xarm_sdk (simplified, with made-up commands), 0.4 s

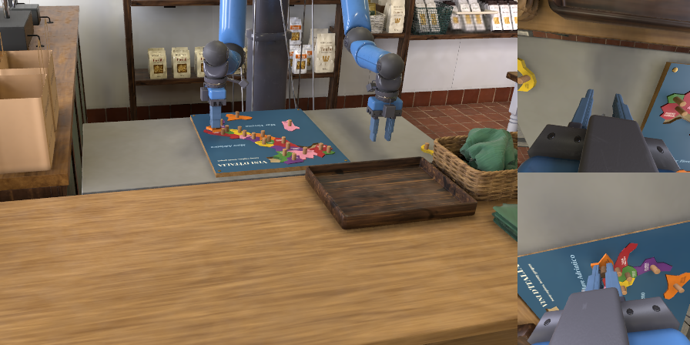R 387 -374 55, -1 0 -100, -99 11 1, 12. L 613 93 47, 0 0 -100, -19 -98 0, 37. Base. Camera 2026 -866 719, -84 33 -44, 35 94 4
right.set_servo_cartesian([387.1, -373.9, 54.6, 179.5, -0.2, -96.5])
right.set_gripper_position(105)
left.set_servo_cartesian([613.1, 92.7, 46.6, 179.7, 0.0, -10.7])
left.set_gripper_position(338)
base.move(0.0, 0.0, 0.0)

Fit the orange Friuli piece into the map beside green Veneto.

right.set_servo_cartesian([487.5, -312.6, 54.4, 179.8, 0.4, -107.7])
right.set_gripper_position(0)
left.set_servo_cartesian([625.4, 172.0, 46.0, 180.1, 0.1, -20.6])
